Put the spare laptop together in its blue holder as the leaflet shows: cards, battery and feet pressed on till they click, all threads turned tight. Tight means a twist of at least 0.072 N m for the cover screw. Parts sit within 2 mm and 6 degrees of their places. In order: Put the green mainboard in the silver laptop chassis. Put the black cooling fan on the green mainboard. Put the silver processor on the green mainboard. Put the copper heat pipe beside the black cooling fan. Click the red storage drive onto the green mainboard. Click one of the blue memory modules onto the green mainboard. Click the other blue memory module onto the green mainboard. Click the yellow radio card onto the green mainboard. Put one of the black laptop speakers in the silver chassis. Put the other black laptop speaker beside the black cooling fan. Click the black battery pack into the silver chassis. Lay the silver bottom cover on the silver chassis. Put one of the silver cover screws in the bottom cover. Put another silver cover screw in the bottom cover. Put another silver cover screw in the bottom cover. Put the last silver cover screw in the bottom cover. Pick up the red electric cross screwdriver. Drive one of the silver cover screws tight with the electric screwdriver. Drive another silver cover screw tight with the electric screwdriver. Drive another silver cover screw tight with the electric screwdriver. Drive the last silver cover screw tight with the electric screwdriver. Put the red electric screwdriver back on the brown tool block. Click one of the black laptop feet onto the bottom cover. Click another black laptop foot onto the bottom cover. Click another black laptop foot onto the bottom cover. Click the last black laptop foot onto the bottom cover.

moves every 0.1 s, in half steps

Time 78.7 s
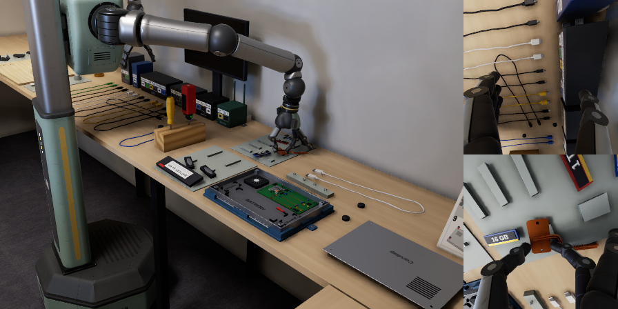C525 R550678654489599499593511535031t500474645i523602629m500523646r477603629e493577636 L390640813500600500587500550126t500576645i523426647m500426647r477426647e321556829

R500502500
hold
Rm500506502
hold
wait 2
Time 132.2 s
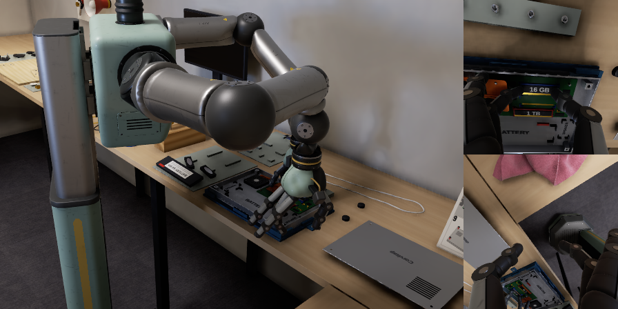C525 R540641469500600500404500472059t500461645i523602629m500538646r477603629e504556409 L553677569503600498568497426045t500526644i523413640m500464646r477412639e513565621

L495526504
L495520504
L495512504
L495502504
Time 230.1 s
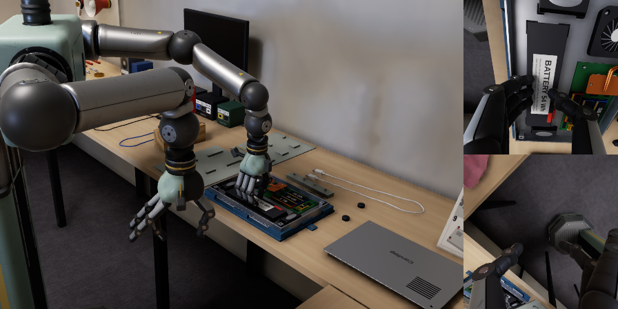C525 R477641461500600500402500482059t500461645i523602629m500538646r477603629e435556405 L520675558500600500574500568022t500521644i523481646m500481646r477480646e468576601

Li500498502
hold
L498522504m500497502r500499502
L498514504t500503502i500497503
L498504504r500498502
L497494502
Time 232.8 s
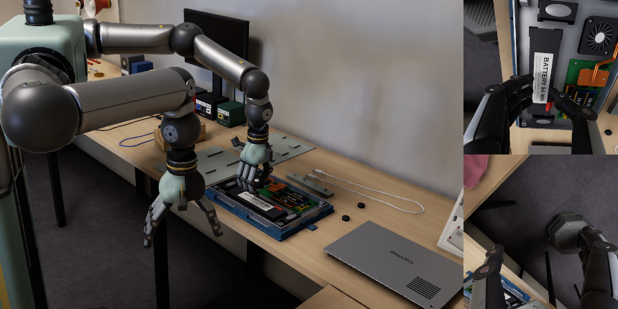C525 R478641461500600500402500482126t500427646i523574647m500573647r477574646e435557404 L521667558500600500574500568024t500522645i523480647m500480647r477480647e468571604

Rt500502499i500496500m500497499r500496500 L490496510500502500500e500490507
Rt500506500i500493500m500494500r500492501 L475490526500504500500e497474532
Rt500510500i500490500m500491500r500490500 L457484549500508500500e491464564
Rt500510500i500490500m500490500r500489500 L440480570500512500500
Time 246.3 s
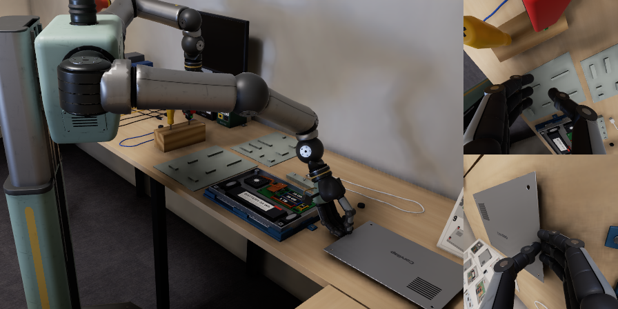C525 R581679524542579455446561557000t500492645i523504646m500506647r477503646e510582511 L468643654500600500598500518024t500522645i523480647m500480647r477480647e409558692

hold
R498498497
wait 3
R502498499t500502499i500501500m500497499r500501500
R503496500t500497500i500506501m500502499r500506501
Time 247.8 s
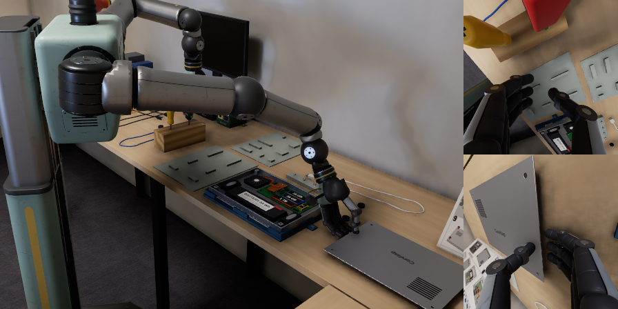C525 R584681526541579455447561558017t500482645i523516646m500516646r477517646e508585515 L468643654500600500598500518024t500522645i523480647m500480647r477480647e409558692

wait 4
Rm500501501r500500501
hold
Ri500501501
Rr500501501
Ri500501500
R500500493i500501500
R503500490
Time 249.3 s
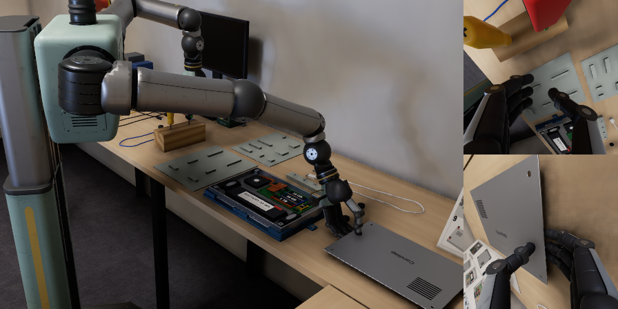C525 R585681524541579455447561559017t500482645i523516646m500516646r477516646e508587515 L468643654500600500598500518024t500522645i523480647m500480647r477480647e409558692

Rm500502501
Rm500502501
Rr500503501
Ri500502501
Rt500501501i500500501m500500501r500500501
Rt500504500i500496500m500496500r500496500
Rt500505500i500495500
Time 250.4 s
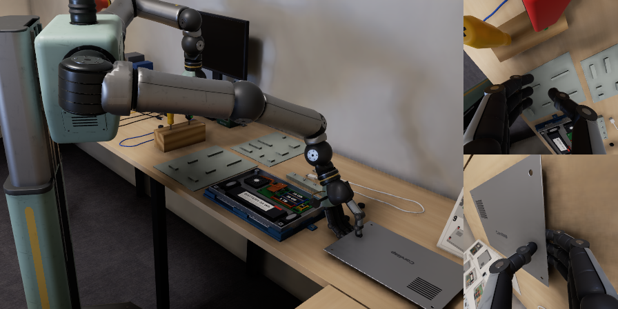C525 R586681523541579454447561559008t500485645i523511647m500511647r477511647e508588515 L468643654500600500598500518024t500522645i523480647m500480647r477480647e409558692

Rt500505498i500499499m500499499r500499499
Rt500509497i500498499m500498499r500498499
hold
R498498497500500500500i500496499m500497499r500497499
Ri500496498m500496498r500496498
R496498498
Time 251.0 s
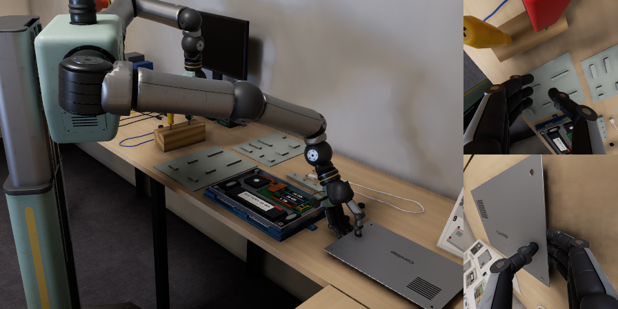C525 R586681523541579454447562558006t500487645i523511647m500511647r477511647e508588515 L468643654500600500598500518024t500522645i523480647m500480647r477480647e409558692

R498496497
hold
R498496497
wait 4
R496490498499500498500
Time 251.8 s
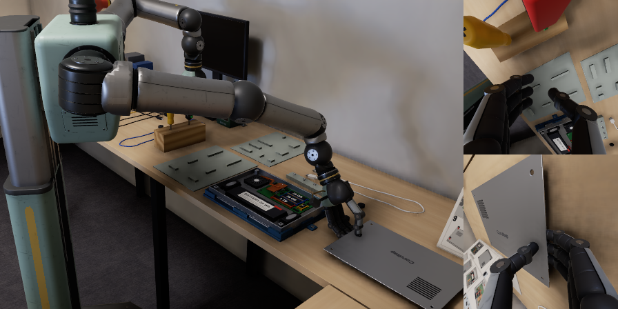C525 R586681523541579454447562558006t500487645i523511647m500511646r477511646e508587515 L468643654500600500598500518024t500522645i523480647m500480647r477480647e409558692

R496484498496500495500
R496478498492500493500
R499472498490500490500
R499468498489500488500
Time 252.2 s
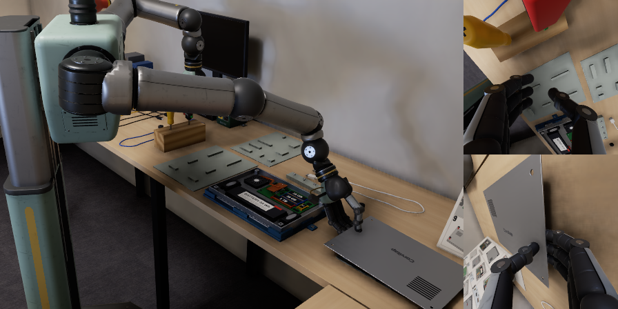C525 R586677523545574450451568555003t500489644i523510646m500510646r477510646e508586516 L468643654500600500598500518024t500522645i523480647m500480647r477480647e409558692

R498466497487500490500t500503499i500496499
R498460494485500486500
R502450493484500485500
R504442489485500486500
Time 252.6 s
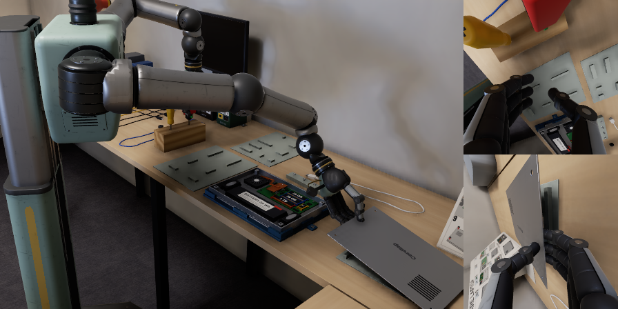C525 R587668522552563442458578547001t500490644i523508646m500509645r477509646e507584519 L468643654500600500598500518024t500522645i523480647m500480647r477480647e409558692

R508440487487500490500
R510438483490500490500m500498500r500498500
R511440482491500492500
R513442478
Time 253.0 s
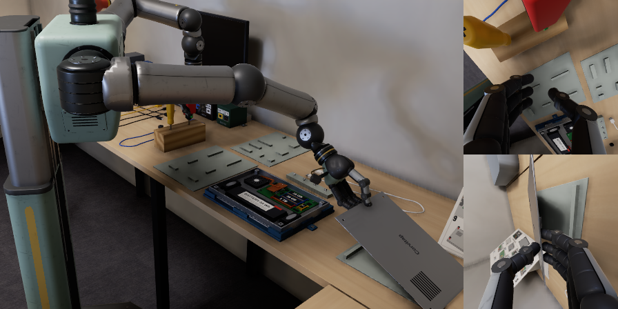C525 R589657520556555438463584541000t500490644i523508646m500508646r477508646e508578518 L468643654500600500598500518024t500522645i523480647m500480647r477480647e409558692

R515442476t500502499r500497499
R512452479i500497499m500498499
R508468487
R504482492
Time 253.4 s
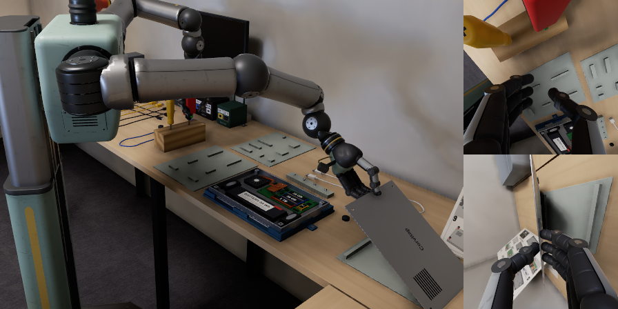C525 R593646516557553437464585539000t500490644i523507646m500508646r477508646e509571515 L468643654500600500598500518024t500522645i523480647m500480647r477480647e409558692

R499492496499500498500i500498499
hold
hold
Rt500506498i500496499m500497499r500496499
R498498497t500517491i500490495m500490496r500490495
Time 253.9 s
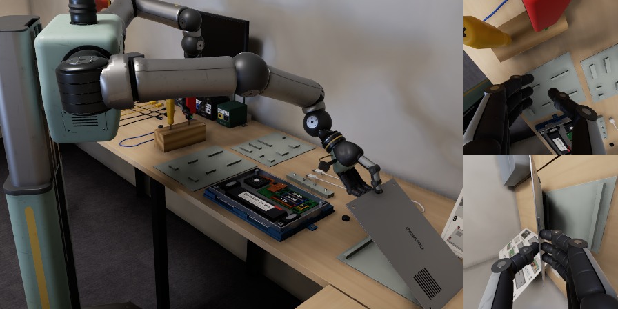C525 R593645515557553437465585539000t500491644i523507646m500507645r477507646e509571514 L468643654500600500598500518024t500522645i523480647m500480647r477480647e409558692

R502490493t500529482i500483492m500483492r500483492
R508478487t500532478i500481490m500481491r500481490
R513464480i500481490
R516456475m500482490r500481490
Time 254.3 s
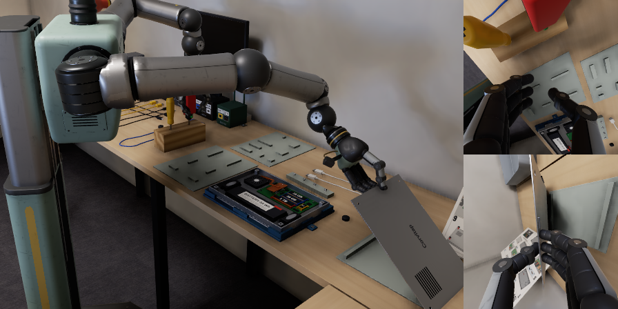C525 R596640513557553437464585539000t500492643i523506645m500506645r477506645e510569513 L468643654500600500598500518024t500522645i523480647m500480647r477480647e409558692

R518456471
R520456470
R523456468
R522456469
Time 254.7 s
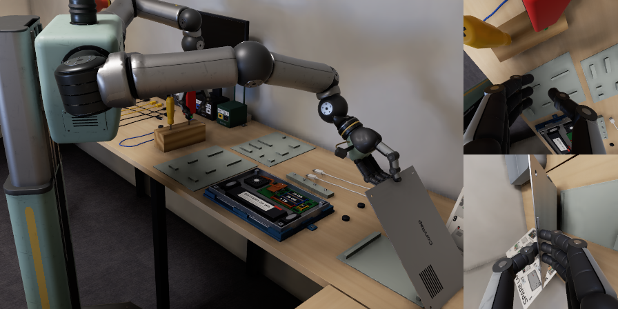C525 R601631507557553437464585539000t500492644i523506645m500506645r477506645e510563508 L468643654500600500598500518024t500522645i523480647m500480647r477480647e409558692

R515452476
R508442484e496470501
R502436493
R498436497
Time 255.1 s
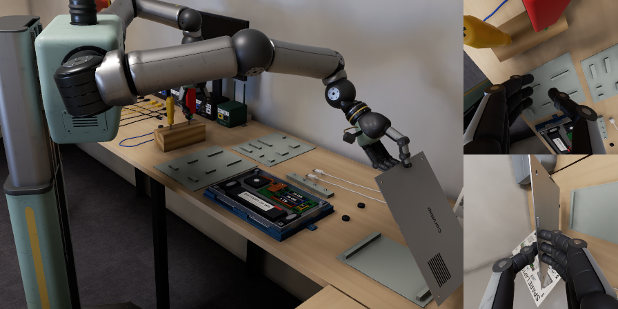C525 R603620504557553437464585539000t500492644i523506645m500506645r477506645e509556506 L468643654500600500598500518024t500522645i523480647m500480647r477480647e409558692

R496446498
R498462497
R498478497
hold
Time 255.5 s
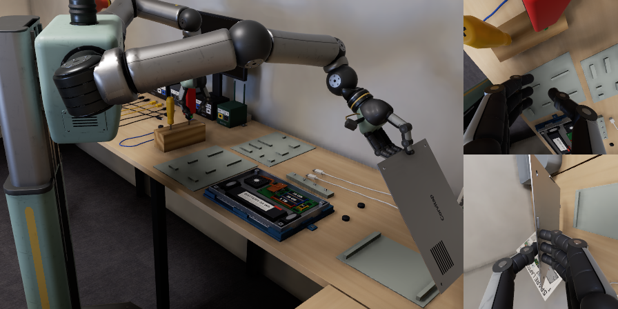C525 R603612504557553437464585539000t500492644i523506645m500506645r477506645e509552506 L468643654500600500598500518024t500522645i523480647m500480647r477480647e409558692

hold
hold
Rt500533476m500483491r500483491
hold
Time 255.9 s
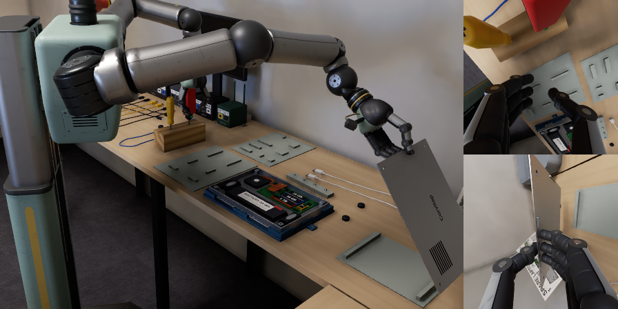C525 R603612504557553437464585539000t500492644i523506645m500506645r477506645e509552506 L468643654500600500598500518024t500522645i523480647m500480647r477480647e409558692

hold
R483480498499490498500
R467460499499478498500
R451442501499470498500
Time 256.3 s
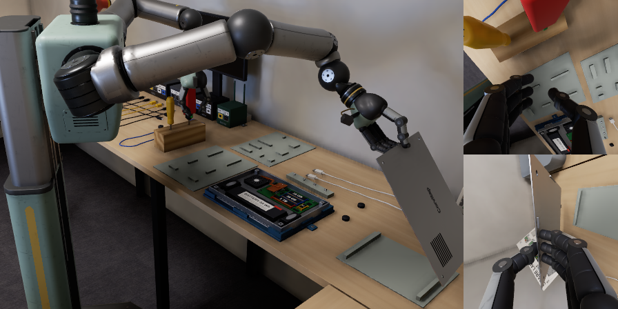C525 R599607505564553444460585535000t500492644i523506645m500506645r477506645e508545498 L469643654500600500598500518024t500522645i523480647m500480647r477480647e409558692

R443434507499464498500e469418411
R449438528500456500500e457414429
R461448559498448501500e459432441
R472460583498444501500e472464446
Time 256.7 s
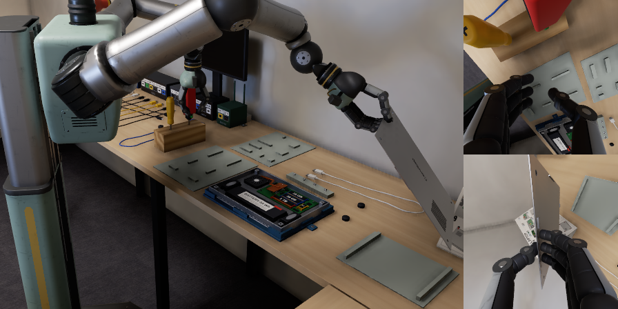C525 R590595515579553469451585519000t500492644i523506645m500506645r477506645e500528481 L468643654500600500598500518024t500522645i523480647m500480647r477480647e409558692

R478468594500444500500e483488448
R478478594500444500500e487498452
R476488595499442498500e491502457
R473500595500444500500e497510462
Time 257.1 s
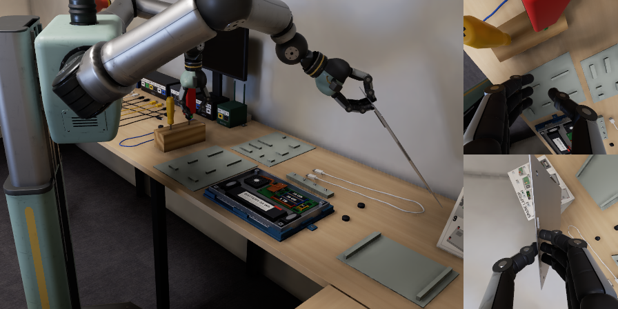C525 R585591537585553504447585497000t500492644i523506645m500506645r477506645e496526470 L468643654500600500598500518024t500522645i523480647m500480647r477480647e409558692

R473510598500444500500e503520468
R470518594500444500500e506526471
R465520591502444499500e507526472
R456520588502444499500e508528477
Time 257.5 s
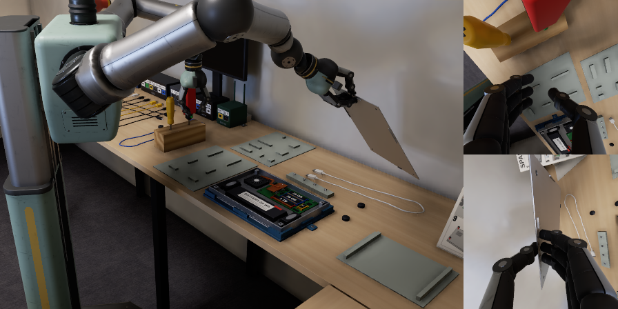C525 R578595558575554538452584475000t500492644i523506645m500506645r477506645e497530464 L468643654500600500598500518024t500522645i523480647m500480647r477480647e409558692

R447520582502442499500e508528481
R439518578502442499500
R432518573500444500500
R427518567501444502500
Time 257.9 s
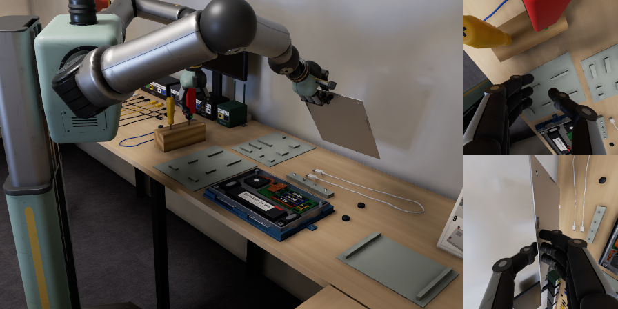C525 R563599576553554565466584458000t500492644i523506645m500506645r477506645e498535462 L468643654500600500598500518024t500522645i523480647m500480647r477480647e409558692

R420518560503442500500
R413520550503442500500e511528494
R408520541503442500500e511522502
R407518532503442500500e511520504
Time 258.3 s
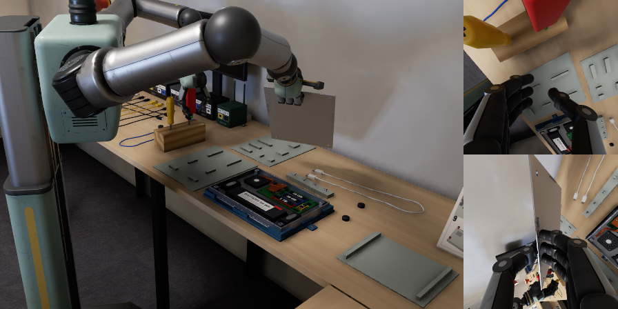C525 R544603587521554582486584448000t500492644i523506645m500506645r477506645e500539461 L468643654500600500598500518024t500522645i523480647m500480647r477480647e409558692

R404520524500442500500e510520507
R401520514500440500500e510518510
R401518504501442502500e510514510
R404518494501444502500e510512513
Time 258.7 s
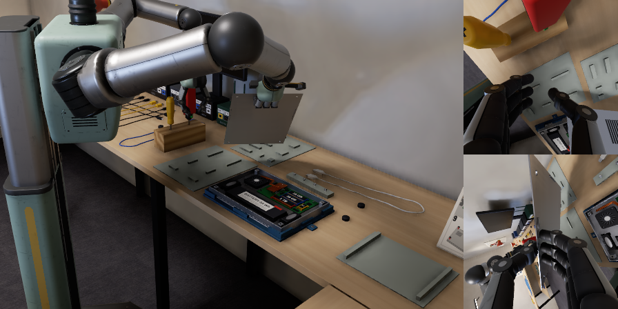C525 R522608590485554582510584446000t500492644i523506645m500506645r477506645e502542462 L468643654500600500598500518024t500522645i523480647m500480647r477480647e409558692

R404520484501442502500e509510516
R408520474501442502500e509506518
R408518466501442502500e508502521
R423514467501450502500e507500522
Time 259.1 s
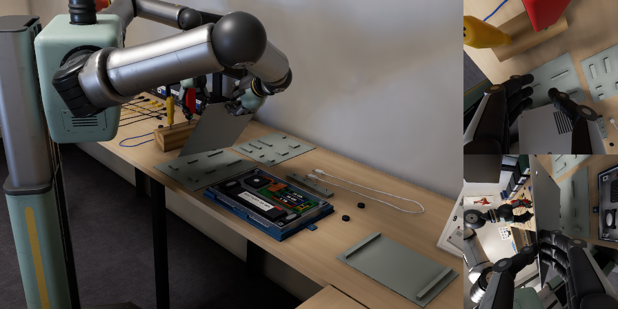C525 R501612584452554569531584455000t500492644i523506645m500506645r477506645e503542465 L468643654500600500598500518024t500522645i523480647m500480647r477480647e409558692

R441512474501460502500e507500522
R465506483501476502500e505502516
R486502491e504504509
Re502504503
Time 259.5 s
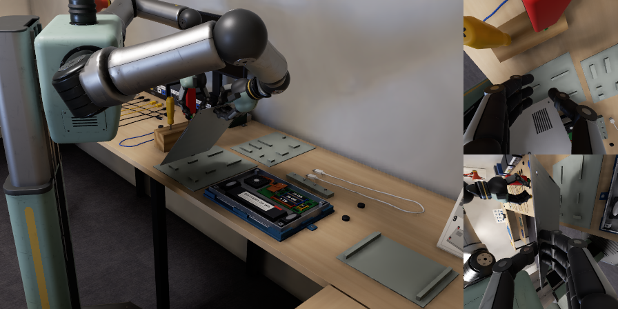C525 R495614581442554561537584460000t500492644i523506645m500506645r477506645e504541469 L468643654500600500598500518024t500522645i523480647m500480647r477480647e409558692

hold
R498498497502500503500
hold
hold
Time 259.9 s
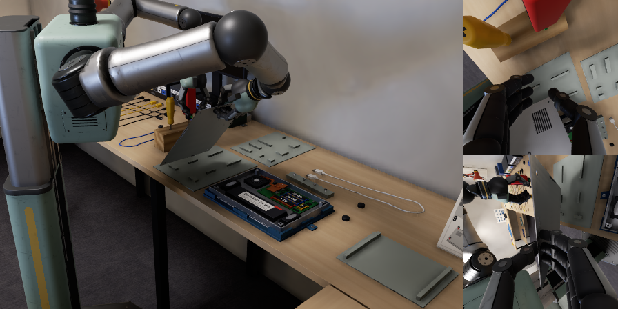C525 R495614581441553561536585461000t500492644i523506645m500506645r477506645e504542469 L468643654500600500598500518024t500522645i523480647m500480647r477480647e409558692

hold
hold
R499498498503500500500
Ri500481490m500483492r500484492
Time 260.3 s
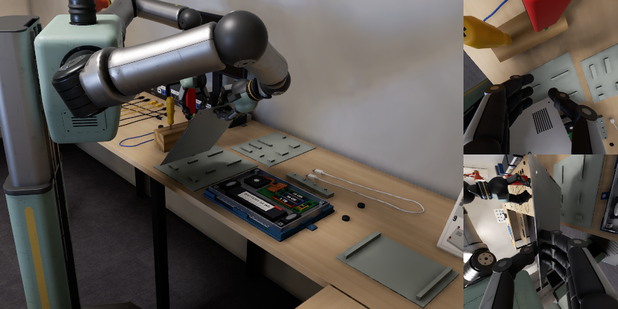C525 R495614581441553561536585461000t500492644i523506645m500506645r477506645e504542469 L468643654500600500598500518024t500522645i523480647m500480647r477480647e409558692

B503497499
B511490499
R501498494 B523480500
B533471501
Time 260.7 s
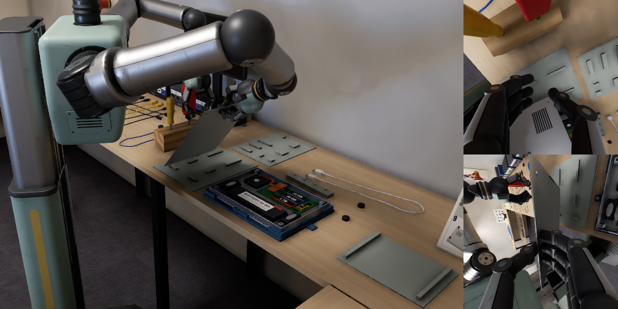C525 R501613578442553561536585461000t500492644i523506645m500506645r477506645e509542465 L475643650500600500598500518024t500522645i523480647m500480647r477480647e415558689

B540464500
B543461499
B544460500
B540464500
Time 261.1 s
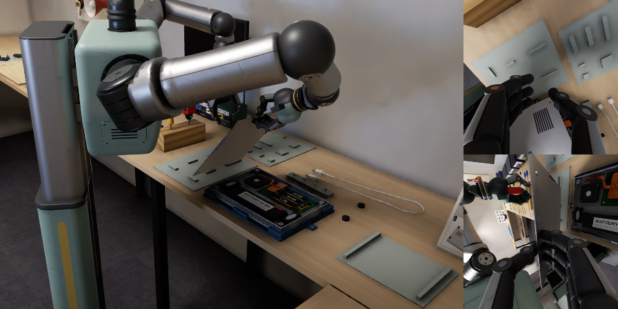C525 R525614563441552562535585461000t500492644i523506645m500506645r477506645e530542452 L498643635499600500598501518024t500522645i523480647m500480647r477480647e435558676

B536469500
B527477500
B517485500
B507493500
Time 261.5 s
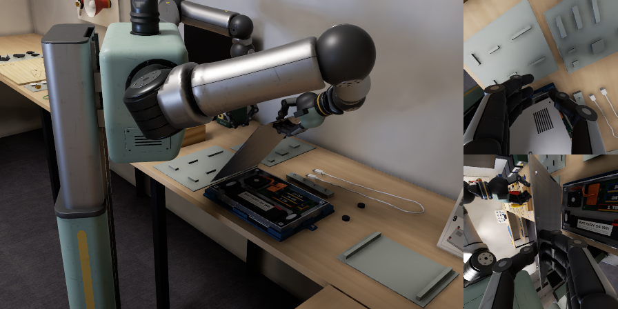C525 R537614556441552562535585461000t500492644i523506645m500506645r477506645e544542443 L510643628499600501598501518024t500522645i523480647m500480647r477480647e449558667

hold
hold
hold
hold
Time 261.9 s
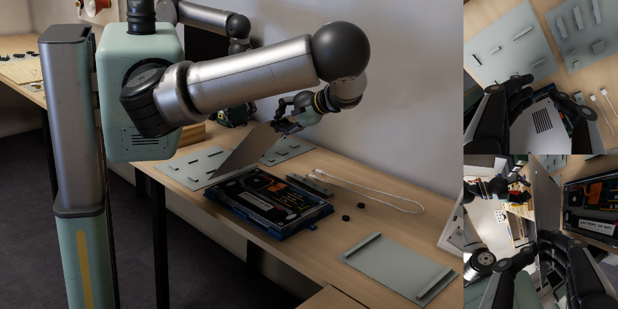C525 R535614557442553561536585461000t500492644i523506645m500506645r477506645e544542443 L508643629500600500598500518024t500522645i523480647m500480647r477480647e449558667

hold
hold
hold
hold
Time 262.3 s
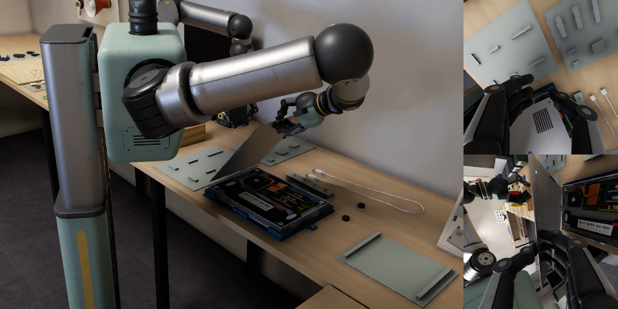C525 R536614556441553562536585461000t500492644i523506645m500506645r477506645e544542443 L509643629500600500598500518024t500522645i523480647m500480647r477480647e449558667

hold
R491504502504502499500
R486512505505502496500
R485516504
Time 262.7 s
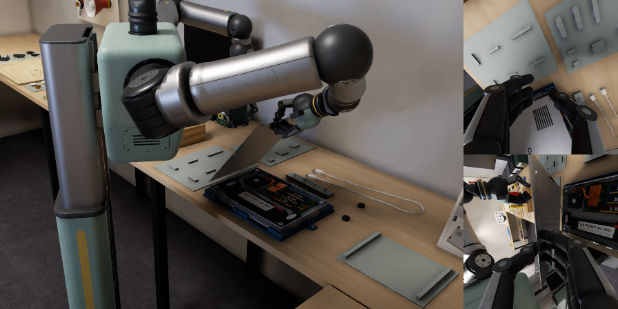C525 R534616557443553563537585462000t500492644i523506645m500506645r477506645e545542443 L509643629500600500598500518024t500522645i523480647m500480647r477480647e449558667

R488518501503500498500
R495516496
R501512494503502500500
R502506493
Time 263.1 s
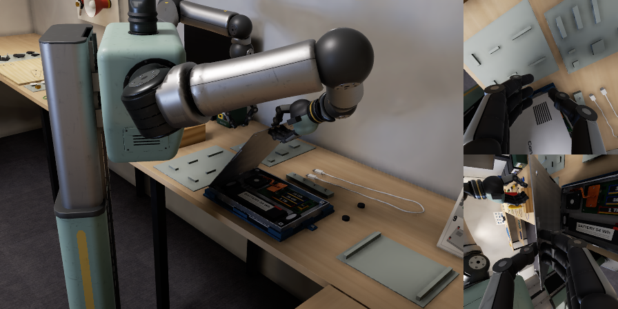C525 R533620557444553564537585462000t500492644i523506645m500506645r477506645e545544444 L509643629500600500598500518024t500522645i523480647m500480647r477480647e449558667

R502504493
R501500494
hold
hold
R506506491t500531478i500482491m500484493r500486494e503512498
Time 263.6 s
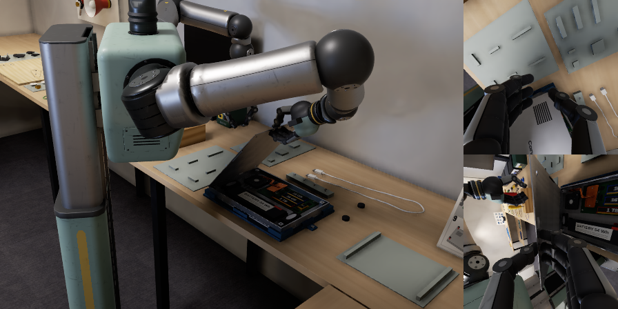C525 R534620557444553564537585463000t500492644i523506645m500506645r477506645e545545443 L509643629500600500598500518024t500522645i523480647m500480647r477480647e449558667

R512516483501502502500t500527482i500485492m500487494r500489495e505526486
R518528474t500522487i500488495m500490496r500492497e505530486
R522536469500500500500t500517491i500491497m500493498r500495499e504526489
R523540468500500500500t500511495i500494498m500496499r500498500e506536488
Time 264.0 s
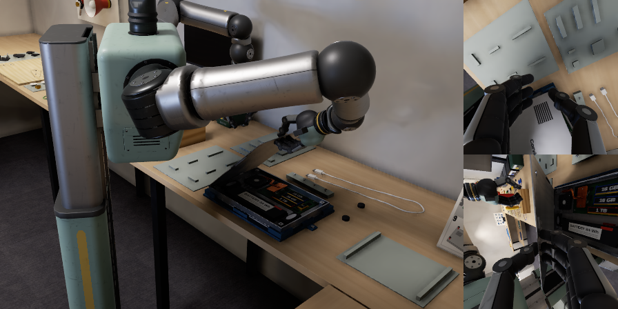C525 R538626552444553564537585462000t500492644i523507646m500506645r477506645e546549441 L509643629500600500598500518024t500522645i523480647m500480647r477480647e449558667

R523544470t500509496i500495498m500497499e507540490
R520546473t500507497e506534495
R519548476500500500500t500506497m500497499r500498500e506532498
R518548477i500495498r500499500e506540498
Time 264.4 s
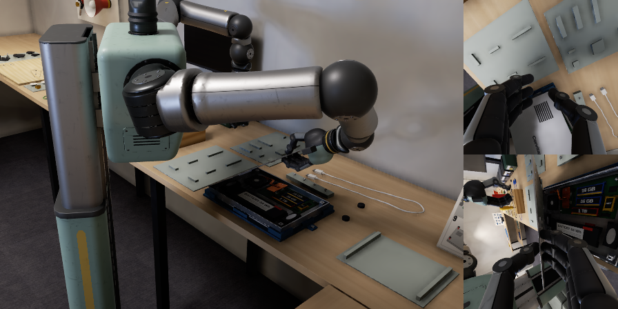C525 R543635547444552564536585462000t500491644i523507646m500507646r477507646e547557438 L509643629500600500598500518024t500522645i523480647m500480647r477480647e449558667

R516550478498500501500t500505498i500496498m500498499e507534502
R516550481497500500500t500504498e508526507
R514552482496500495500e506528505
R511552484494500495500e506530508
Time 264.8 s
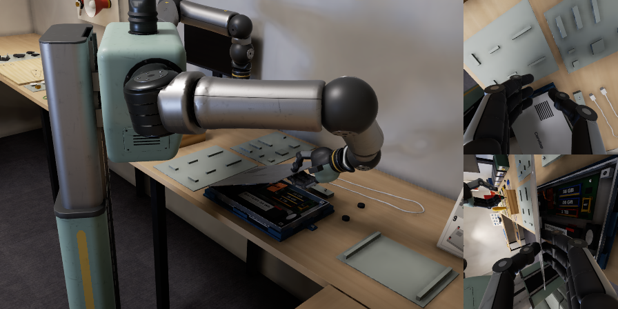C525 R548647542445554564537584461000t500492644i523507646m500507646r477508646e548563439 L509643629500600500598500518024t500522645i523480647m500480647r477480647e449558667

R509554486491500492500t500503499e506520515
R507552490490500490500e507514520
R504552492487500490500e507518520
R502542496487500490500t500502499e508514517
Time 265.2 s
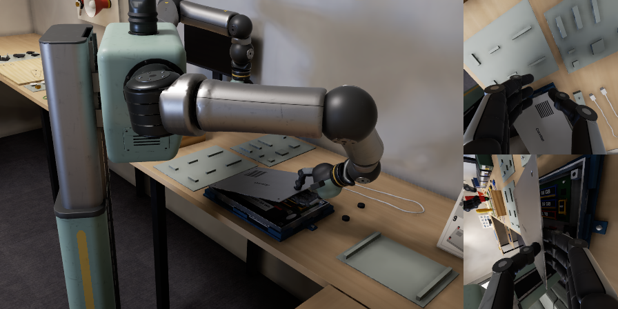C525 R550659539448561559541579454000t500492643i523508646m500508646r477508647e549567441 L509643629500600500598500518024t500522645i523480647m500480647r477480647e449558667

R499530498490500490500
R497514500494500492500r500497499
hold
hold
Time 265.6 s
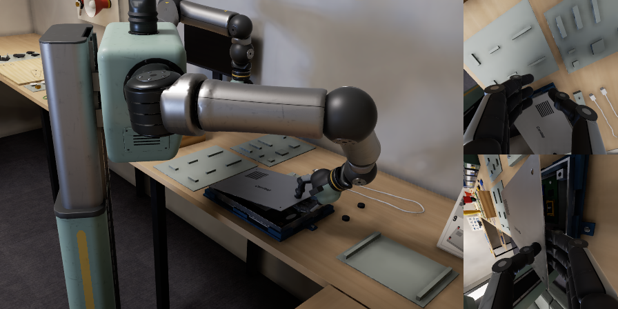C525 R551664539451567556545574450000t500492643i523508646m500508646r477508647e550568443 L509643629500600500598500518024t500522645i523480647m500480647r477480647e449558667

hold
R499498498500500500500
R499498498
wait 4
R500498500t500501500r500496498
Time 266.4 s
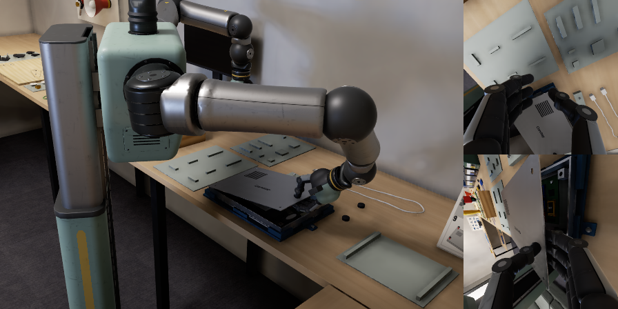C525 R550664539451567556545574450000t500492643i523508646m500508646r477508647e550568443 L509643629500600500598500518024t500522645i523480647m500480647r477480647e449558667

hold
R497498500
hold
hold
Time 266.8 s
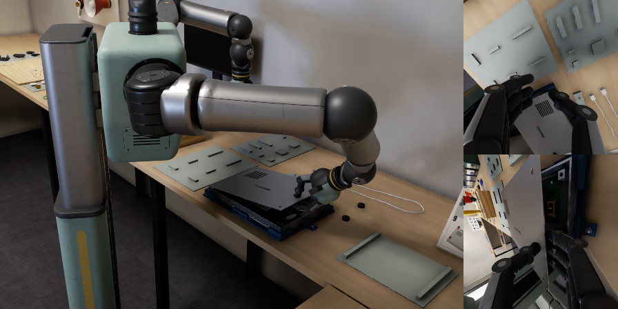C525 R550664539451567556545574450000t500491644i523508646m500508646r477508647e550568443 L509643629500600500598500518024t500522645i523480647m500480647r477480647e449558667

R500502497499500498500
R500508497498500497500
R502516496495500496500
R502520496494500495500
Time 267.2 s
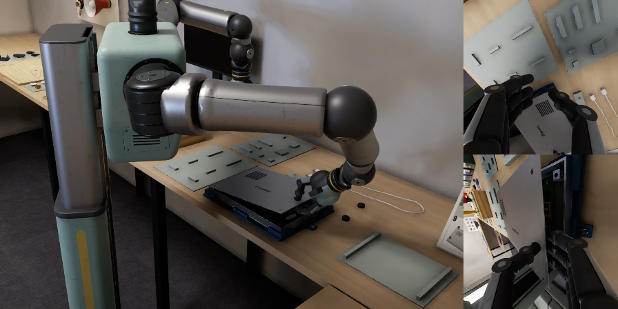C525 R551667539452569554546572448000t500491644i523508646m500508646r477508647e550568445 L509643629500600500598500518024t500522645i523480647m500480647r477480647e449558667

R502520496491500492500
R502518496491500492500e504502512
R500514497490500490500e503504510
R501512494488500491500e504502509
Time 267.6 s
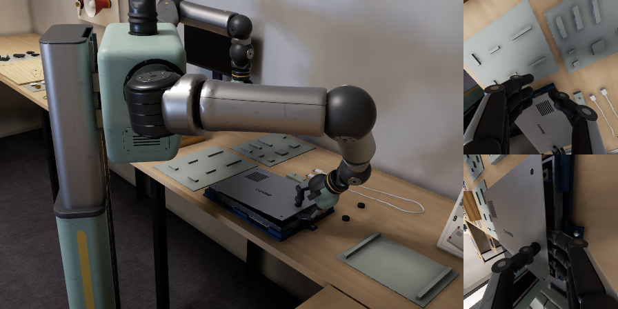C525 R552671539457576549550566444001t500491644i523509647m500509647r477509647e551569447 L509643629500600500598500518024t500522645i523480647m500480647r477480647e449558667

R501508494491500492500
R500508497494500495500
R499502498495500496500i500494497m500494497r500494497
R499500498
